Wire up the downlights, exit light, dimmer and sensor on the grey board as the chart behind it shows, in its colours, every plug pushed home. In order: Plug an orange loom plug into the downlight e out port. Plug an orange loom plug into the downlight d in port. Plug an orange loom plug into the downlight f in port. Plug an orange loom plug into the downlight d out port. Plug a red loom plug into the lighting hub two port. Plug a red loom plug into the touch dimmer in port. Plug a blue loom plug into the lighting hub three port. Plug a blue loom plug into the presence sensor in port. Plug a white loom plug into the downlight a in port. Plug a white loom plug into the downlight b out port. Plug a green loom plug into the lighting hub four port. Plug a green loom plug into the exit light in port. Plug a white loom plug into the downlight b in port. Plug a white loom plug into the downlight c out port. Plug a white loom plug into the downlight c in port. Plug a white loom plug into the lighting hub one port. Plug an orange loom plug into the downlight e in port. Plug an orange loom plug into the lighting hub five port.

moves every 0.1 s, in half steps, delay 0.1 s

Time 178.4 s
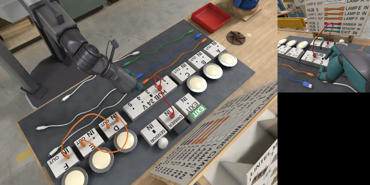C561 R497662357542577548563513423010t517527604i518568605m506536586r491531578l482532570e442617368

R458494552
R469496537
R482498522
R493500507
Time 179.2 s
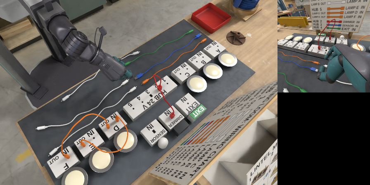C561 R488660368542577548563514424010t517527604i518568605m506536586r491531578l482532570e431615381

B502506500
R502500501 B506517500
B510530501
B514541501
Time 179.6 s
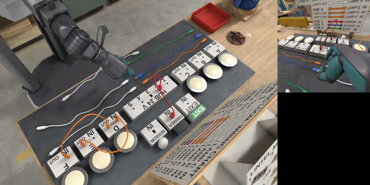C561 R492660371542577549563514424010t517527604i518568605m506536586r491531578l482532570e434615383

B516549500
B518556500
B520560501
B520560501
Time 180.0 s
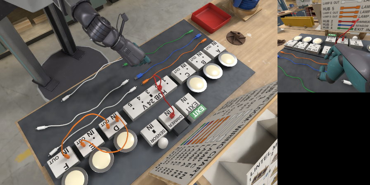C561 R509660388542577549563514424010t517527604i518568605m506536586r491531578l482532570e449615398

B519557501
B518553501
B516546501
B512536500
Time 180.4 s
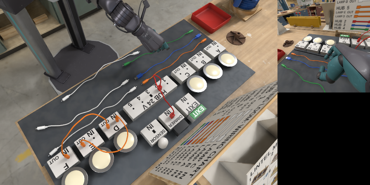C561 R528660406541577549563514424010t517527604i518568605m506536586r491531578l482532570e468615416

B508524500
B504512500
hold
hold
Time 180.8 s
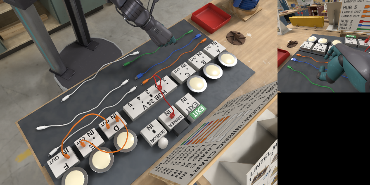C561 R535660412541577549563514424010t517527604i518568605m506536586r491531578l482532570e477615424

hold
hold
hold
hold
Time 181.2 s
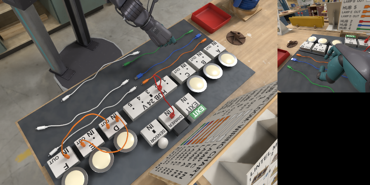C561 R535660412541577549563514424010t517527604i518568605m506536586r491531578l482532570e477615424

R496500495494500506500t500499500i500501500
R491500492488498511500t499495500i499505500
R484500488484498518500t499493502i499508500
R482502484481498523500t498490503i498510501
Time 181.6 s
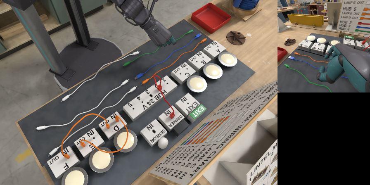C561 R533660410537582544563513424015t517524604i517572605m506536586r491531578l482532570e477614425

R480500483477498525500t498489506i498510506
R480500483474498526500t499488510i499510511
R482502484473498528500t499489513i499510514
R482502484474498526500t501494509i500506509
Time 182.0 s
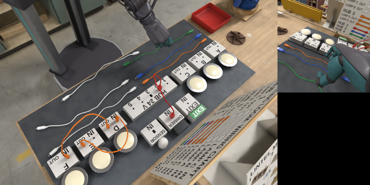C561 R527661406520594529562511422035t515510613i515585614m506536586r491531578l482532570e480609428

R482500484476496527500t500498504i500503504
R481502485475498529500t500499502
R483504486473498528500
R484502485473498528500
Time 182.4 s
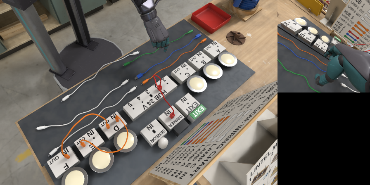C561 R522661402500599511561509421042t515506621i515590621m506536586r491531578l482532570e483606432

R484502485475496529500
R482504484476498527500
R481506485474498526500
R481506485473498528500
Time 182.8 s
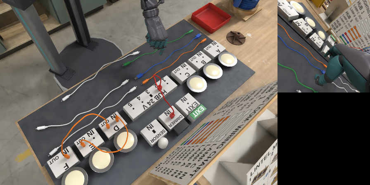C561 R517662398480598492561506421043t515505621i515590621m506536586r491531578l482532570e488607436

R483506486475496529500
R484504485476496527500
R482506484474498526500
R481508485474498526500
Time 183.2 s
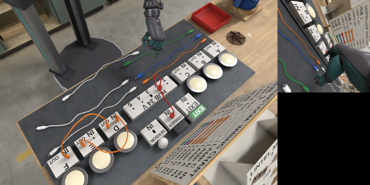C561 R513662395461588473562504422043t515505621i515590621m506536586r491531578l482532570e491610441

R480506483476498527500
R479506482475498529500
R479506482478498524500
R476508482481498519500
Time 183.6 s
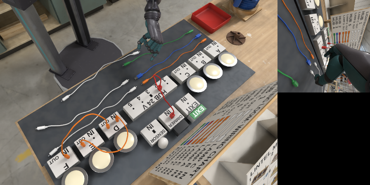C561 R508663391447574459563501422043t515505621i515590621m506536586r491531578l482532570e494617444

R475506479486498515500
R477506481490500512500
R485502486
R494502494498500503500
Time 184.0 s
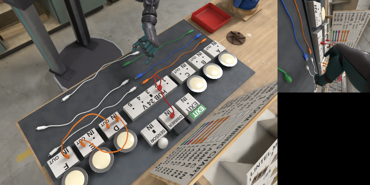C561 R502664387439562451563500422043t515505621i515590621m506536586r491531578l482532570e493622444

hold
hold
R501500498
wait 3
R498516496
